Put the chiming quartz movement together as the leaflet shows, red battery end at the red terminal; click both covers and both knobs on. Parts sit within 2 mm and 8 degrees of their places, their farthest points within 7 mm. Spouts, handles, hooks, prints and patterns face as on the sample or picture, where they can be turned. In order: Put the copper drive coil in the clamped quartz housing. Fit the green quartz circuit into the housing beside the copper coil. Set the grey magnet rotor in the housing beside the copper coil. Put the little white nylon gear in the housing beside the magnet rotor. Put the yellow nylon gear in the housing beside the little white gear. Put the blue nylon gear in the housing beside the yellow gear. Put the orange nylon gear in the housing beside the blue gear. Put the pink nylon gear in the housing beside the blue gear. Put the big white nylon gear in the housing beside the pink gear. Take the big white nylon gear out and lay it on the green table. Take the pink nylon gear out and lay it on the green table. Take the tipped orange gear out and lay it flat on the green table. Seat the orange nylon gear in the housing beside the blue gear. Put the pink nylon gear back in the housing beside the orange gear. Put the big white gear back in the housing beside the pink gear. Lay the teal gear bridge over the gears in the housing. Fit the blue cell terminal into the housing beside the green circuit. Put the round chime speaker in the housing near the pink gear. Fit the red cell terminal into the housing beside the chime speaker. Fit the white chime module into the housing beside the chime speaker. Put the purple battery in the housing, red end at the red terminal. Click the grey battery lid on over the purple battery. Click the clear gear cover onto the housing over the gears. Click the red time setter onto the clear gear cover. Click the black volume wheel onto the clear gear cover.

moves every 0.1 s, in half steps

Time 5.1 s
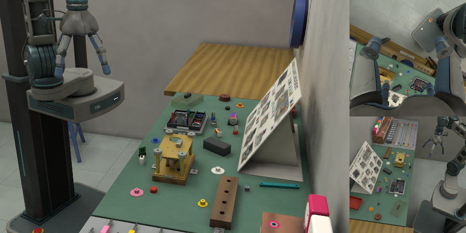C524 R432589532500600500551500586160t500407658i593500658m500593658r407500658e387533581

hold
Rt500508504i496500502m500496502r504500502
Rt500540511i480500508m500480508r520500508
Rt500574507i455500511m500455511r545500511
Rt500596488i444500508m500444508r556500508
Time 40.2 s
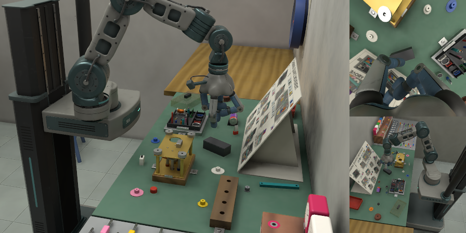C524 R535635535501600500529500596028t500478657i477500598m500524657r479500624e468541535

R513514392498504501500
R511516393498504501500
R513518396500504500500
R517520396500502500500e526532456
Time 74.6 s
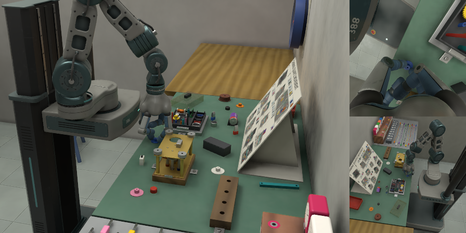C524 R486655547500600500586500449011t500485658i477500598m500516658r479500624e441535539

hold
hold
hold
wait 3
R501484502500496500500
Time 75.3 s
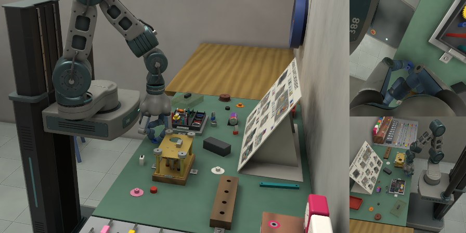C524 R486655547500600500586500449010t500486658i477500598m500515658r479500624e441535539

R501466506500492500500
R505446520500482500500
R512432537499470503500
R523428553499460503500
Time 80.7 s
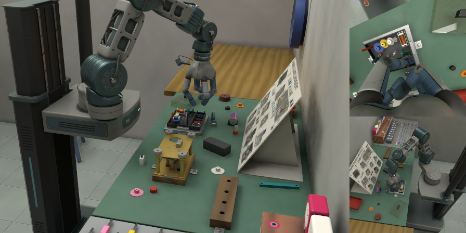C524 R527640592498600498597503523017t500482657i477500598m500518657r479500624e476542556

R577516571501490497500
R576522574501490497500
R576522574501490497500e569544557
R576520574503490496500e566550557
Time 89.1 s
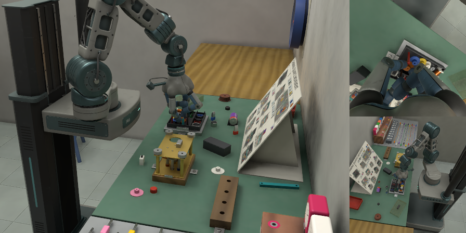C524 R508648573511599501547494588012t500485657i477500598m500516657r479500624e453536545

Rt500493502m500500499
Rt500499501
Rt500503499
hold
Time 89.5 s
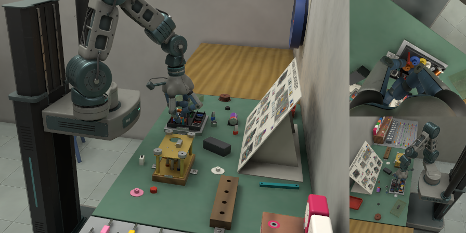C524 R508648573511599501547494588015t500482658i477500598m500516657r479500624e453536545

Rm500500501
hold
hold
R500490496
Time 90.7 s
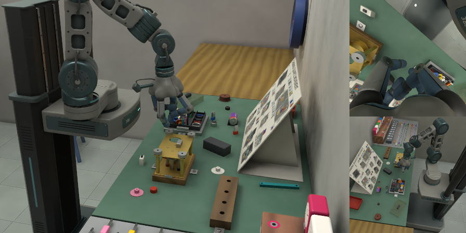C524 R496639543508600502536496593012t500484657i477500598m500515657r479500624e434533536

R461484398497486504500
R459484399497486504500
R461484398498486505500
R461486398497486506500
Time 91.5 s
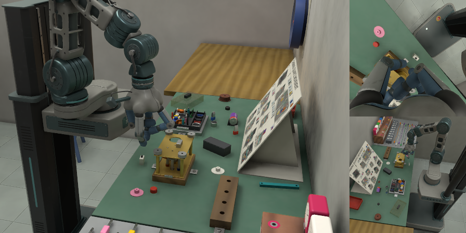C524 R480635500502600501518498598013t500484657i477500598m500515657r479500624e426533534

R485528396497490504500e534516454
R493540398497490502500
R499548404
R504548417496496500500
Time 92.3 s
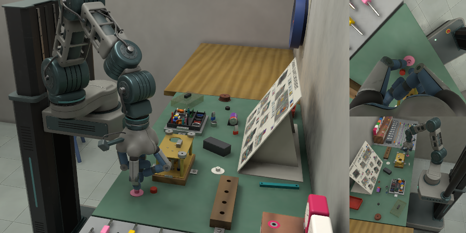C524 R478650471500600500512500599013t500484657i477500598m500515657r479500624e440541514

hold
hold
R501502502
hold
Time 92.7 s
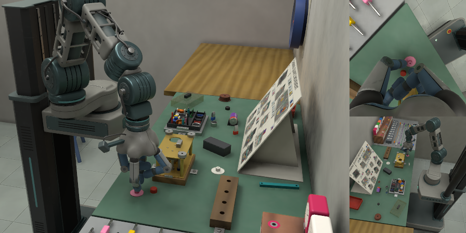C524 R479651470500600499512500599013t500484657i477500598m500515657r479500624e440542513

R500500500
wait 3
Rt500496500m500505500
hold
hold
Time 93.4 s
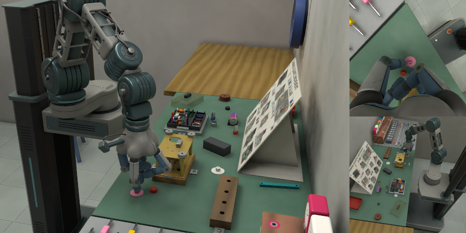C524 R479651470500600499512501599019t500481657i477500598m500519657r479500624e440542513

hold
hold
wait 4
R495508503
R490514506
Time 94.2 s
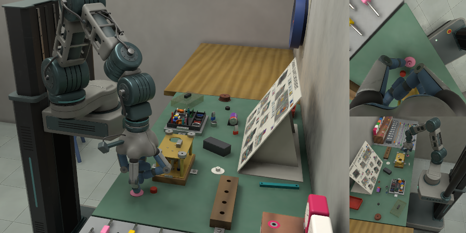C524 R478652471500600500512500599021t500480658i477500598m500520657r479500624e440542513

R491520505
R497522502500502500500
R499516503
R500506500
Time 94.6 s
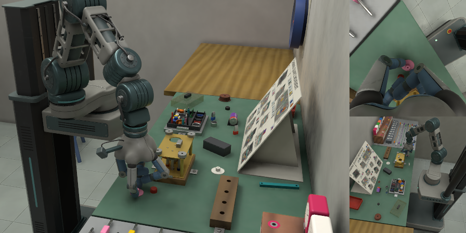C524 R477655471500600500513500599021t500480658i477500598m500520657r479500624e441543512

hold
hold
hold
Rt500504500m500496500
hold
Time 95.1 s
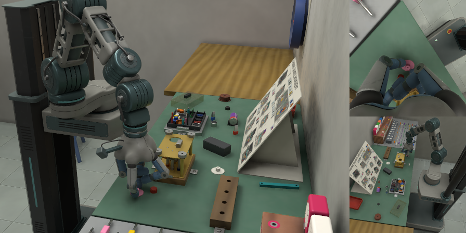C524 R477655471500600500513500599018t500482658i477500598m500519657r479500624e441543512

hold
hold
Rt500501500
hold
hold
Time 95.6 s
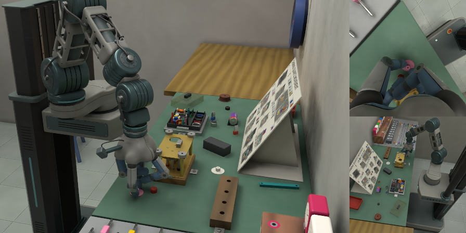C524 R477655471500600500513500599014t500484658i477500598m500517657r479500624e441543512

Rm500498501
Rm500497501
Rt500501499
Rt500502499m500496499
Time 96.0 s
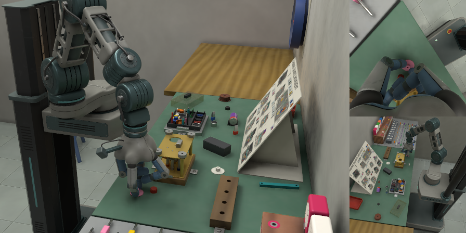C524 R477655471500600500513500599013t500484658i477500598m500516659r479500624e441543512

Rm500496498
Rt500503499m500497497
R499494503500498500500m500500498
R499482507500496500500t500504498m500501498
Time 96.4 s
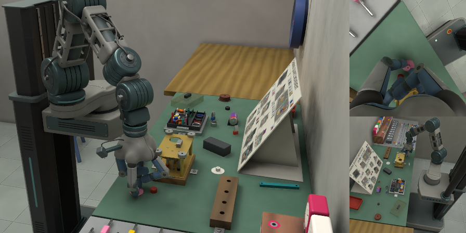C524 R477655472500600500512500599014t500485657i477500598m500517658r479500624e441542512

R494466522500494500500
R488454544500490500500
R482446565500486500500
R480440578500480500500
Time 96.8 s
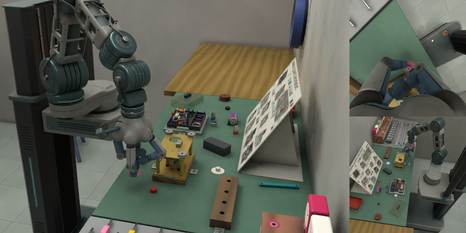C524 R474645482501600499504501600014t500486656i477500598m500519657r479500624e434537521

R482442586503478501500
R489448591503476501500
R505458594501474502500
R521468594501472502500
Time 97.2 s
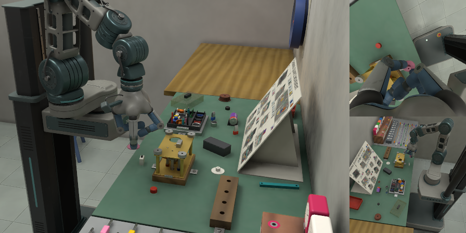C524 R474634500501600499486501599014t500486656i477500598m500519657r479500624e422533535

R532478594503472501500
R542484591502470499500
R546488589502470499500
R547492588503470501500
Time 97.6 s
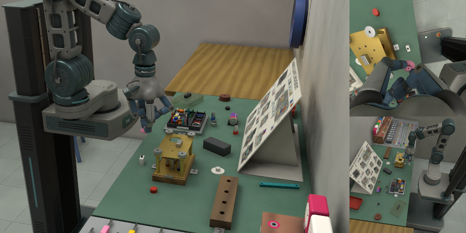C524 R482631519501600499465501594014t500486656i477500598m500519657r479500624e419533537

R549494587503470501500
R547498588502470499500
R546500589500470500500
R546504589500472500500
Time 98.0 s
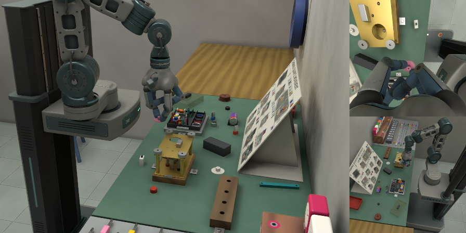C524 R492631538501600499446501584014t500486656i477500598m500519657r479500624e426533535

R547508588502472499500e556500505
R547512588502472499500
R545514592502472499500
R549516594502474499500
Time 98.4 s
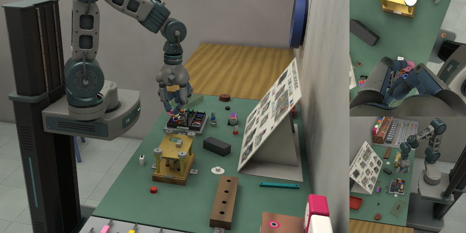C524 R502633557501600499430501571014t500486656i477500598m500519657r479500624e439533537

R547518591502476499500
R546518589501478497500
R540520579502482499500
R531524563502488499500
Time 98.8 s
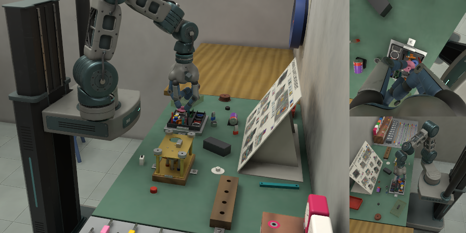C524 R510638574501600500421501561014t500486656i477500598m500519657r479500624e455535543

R520528539502492499500
R511530519502494499500
R503524505502496499500
R499512498
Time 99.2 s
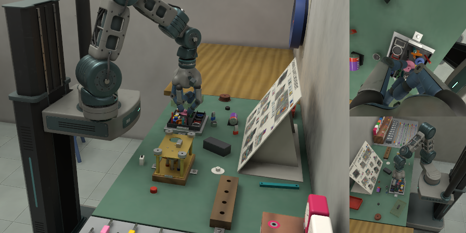C524 R512643578501600501418501558014t500486656i477500598m500519657r479500624e461536547

hold
hold
R500500500
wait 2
R502504499499500498500
R503506498498500497500
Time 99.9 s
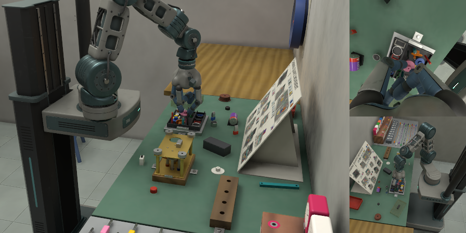C524 R513643578502600501418501558014t500486656i477500598m500519657r479500624e461536547

R503506498
hold
hold
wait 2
R500502500
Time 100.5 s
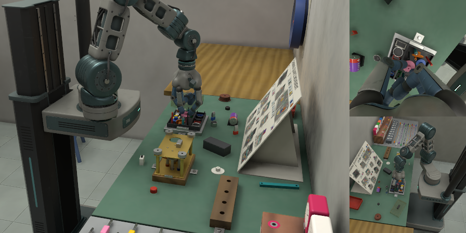C524 R513644578503600500418503558014t500486656i477500598m500519657r479500624e461536547

R500504500
R500506500501500502500
R499506498
R500506500
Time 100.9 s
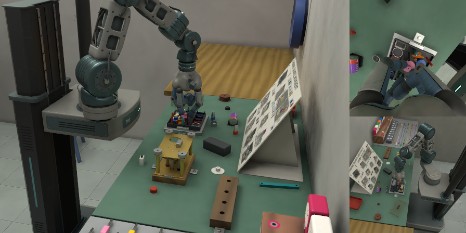C524 R513645578502600500418502558014t500486656i477500598m500519657r479500624e462537547

R500506500
R500506500
R500506500
R500506500
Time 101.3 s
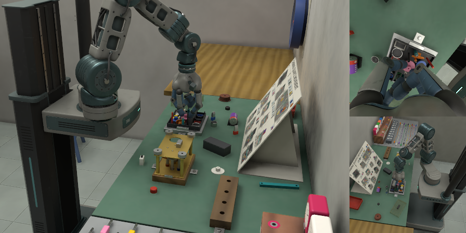C524 R513647578503600500418502558014t500486656i477500598m500519657r479500624e463537548

R500504500
R500502500
R500502500
hold
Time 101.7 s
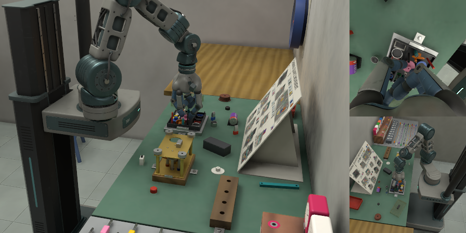C524 R513647578503600500418502558014t500486656i477500598m500519657r479500624e463537548

hold
hold
Rt500492500m500504500
Rt500489499m500506500
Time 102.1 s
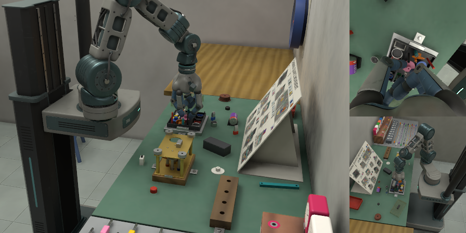C524 R513647578503600500418502558019t500482656i477500598m500520657r479500624e463537548

Rt500491500m500505500
Rt500499501m500501500
Rt500503501m500499500
hold
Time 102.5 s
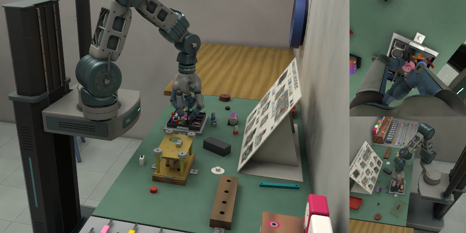C524 R513647578503600500418502558025t500479657i477500598m500523657r479500624e463537548

Rt500502501m500499500
hold
hold
R501486497
R503474489
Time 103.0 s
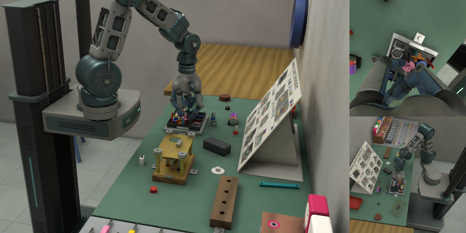C524 R513646578502600500418502558023t500480658i477500598m500522657r479500624e463537548

R506462469500502500500
R509456447500506500500
R515452425500512500500
R522458412500516500500
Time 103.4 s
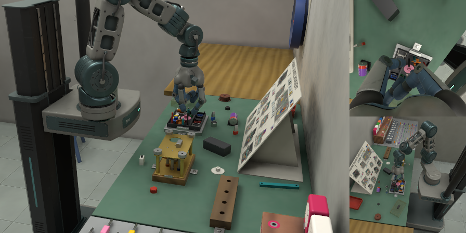C524 R515638567503600501421502561023t500480658i477500598m500522657r479500624e457535542

R529474405498520501500
R535492402499522503500
R537508403499522503500
R536516404498524501500e528516480
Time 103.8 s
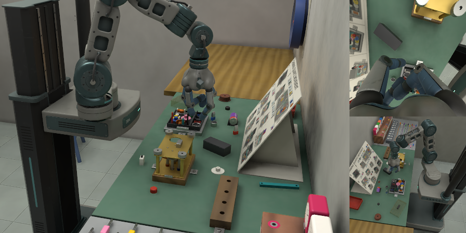C524 R522635547501600501431501572023t500480658i477500598m500522657r479500624e458535538

R534522405498524501500e528522477
R530526407500524500500
R529532405500524500500
R529534405499524498500
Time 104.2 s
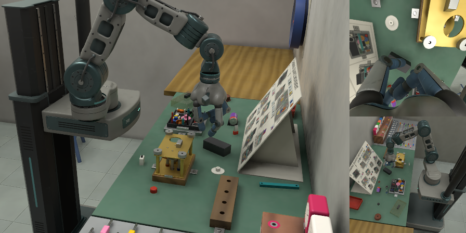C524 R528640527500600501445500583023t500480658i477500598m500522657r479500624e465540532

R528532406497522499500
R527530409498520501500
R526530419500516500500
R521528431499512498500
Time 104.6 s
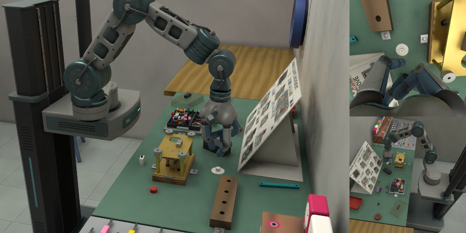C524 R534647509499600501457499590023t500480658i477500598m500522657r479500624e474546524

R514522451499508498500
R510516469
R506510485
hold
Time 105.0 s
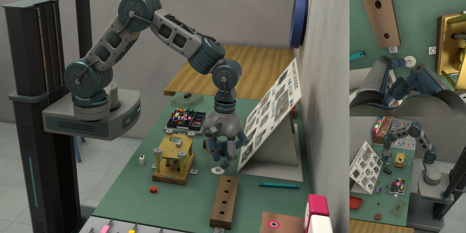C524 R536651501500600501460499592023t500480658i477500598m500522657r479500624e477549521

R500502500
hold
R498500501500502500500
hold
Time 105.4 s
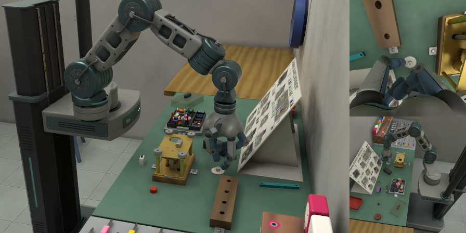C524 R536651501500600500461500592023t500480658i477500598m500522657r479500624e477549521

hold
hold
R497508502
R490516503
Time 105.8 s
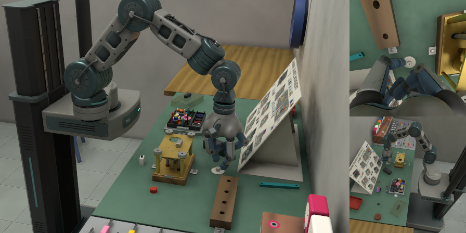C524 R535652501500600500461500592023t500480658i477500598m500522657r479500624e477549521

R492520502
R496520500
R500514500
R500506500
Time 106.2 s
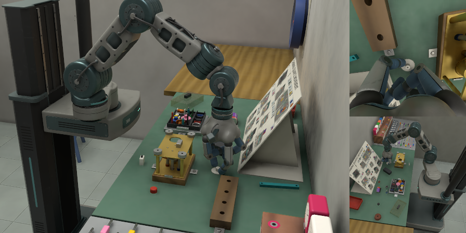C524 R535655501500600500461500592023t500480658i477500598m500522657r479500624e478550520

R500502500
hold
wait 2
R499500498t500500499
R500500496
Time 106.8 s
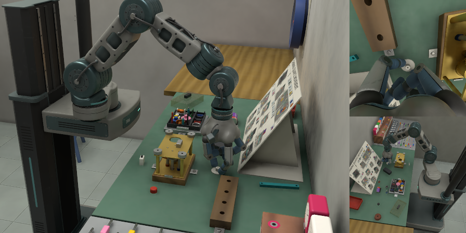C524 R534656501500600500461500592023t500480657i477500598m500522657r479500624e478550520

hold
hold
Rt500500501
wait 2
Rt500504500m500496500
Rt500505500
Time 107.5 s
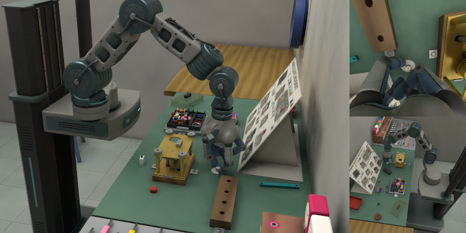C524 R535656501500600500461500592021t500481658i477500598m500522657r479500624e478550520

hold
Rm500497500
Rt500502499m500495499
Rt500503498m500493499
R500500500t500503497m500491498
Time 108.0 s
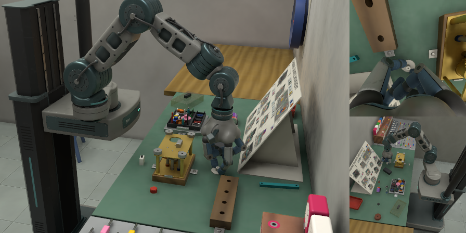C524 R535655501500600500461500592017t500483658i477500598m500520659r479500624e478550520

Rt500504497m500490497
Rt500506496m500489495
hold
hold
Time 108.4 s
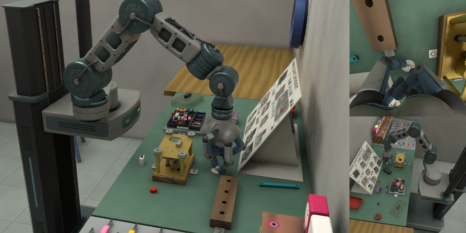C524 R534655501500600500461500592017t500483657i477500598m500519659r479500624e478550520

R500490504
R498476513
R496464537
R493462561498498501500
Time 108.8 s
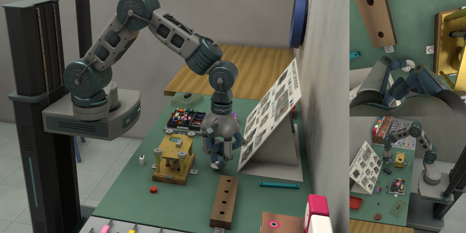C524 R534651504500600500461500592017t500483657i477500598m500519659r479500624e476547522

R493458585498494501500
R490456597500492500500
R487458604503486501500
R483464604503482501500
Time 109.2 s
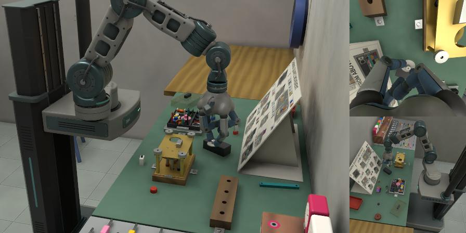C524 R532642523501600500456500590017t500483657i477500598m500519659r479500624e470541531

R479472606501480502500e469486534
R475478606501480502500
R469484604503478501500
R469488604503478501500
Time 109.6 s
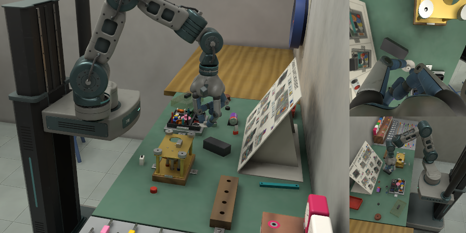C524 R527637545500600500443500582017t500483657i477500598m500519659r479500624e463538538

R468490605503480501500
R466494606501484502500
R466502606501490502500
R466510602
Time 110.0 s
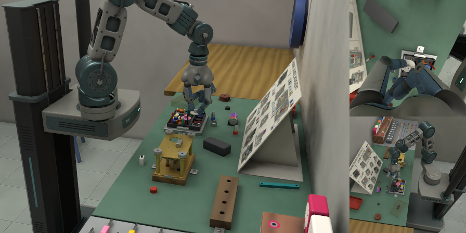C524 R520636568500600501434500575017t500483657i477500598m500519659r479500624e461536543

R467518588503498501500
R473522570
R482526545
R490524524500500500500
